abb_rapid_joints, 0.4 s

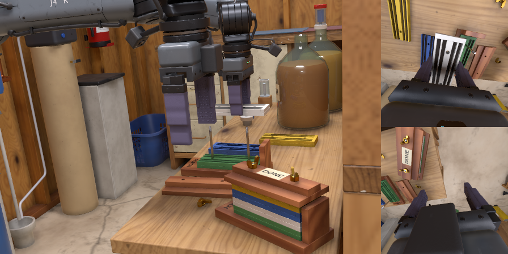R joints -26 15 -11 126 51 -101 -34, 262 -291 942, 0 0 -100, 0 -100 0, 94. L joints -24 13 -20 114 -49 -85 -110, 211 131 863, 0 0 -100, -3 -100 0, 55. Torso joints 678. Base. Camera 495 -854 1111, -38 89 -27, 93 36 -10
T_ROB_R: MoveAbsJ [-25.6,15.5,-10.9,125.5,51.4,-101.4,-34.1], vmax, fine, tool0;
T_ROB_R: g_MoveTo 94.0;
T_ROB_L: MoveAbsJ [-24.3,13.5,-19.8,114.0,-49.0,-85.2,-109.6], vmax, fine, tool0;
T_ROB_L: g_MoveTo 55.2;
Set_torso [677.7];
Set_base [0.0,0.0,0.0];

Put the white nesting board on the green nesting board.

T_ROB_R: MoveAbsJ [-25.6,15.5,-10.8,125.5,51.4,-101.4,-34.2], vmax, fine, tool0;
T_ROB_L: MoveAbsJ [-24.1,12.0,-20.8,114.7,-48.9,-87.3,-109.3], vmax, fine, tool0;
T_ROB_L: g_MoveTo 45.2;
Set_base [-0.1,0.0,0.0];
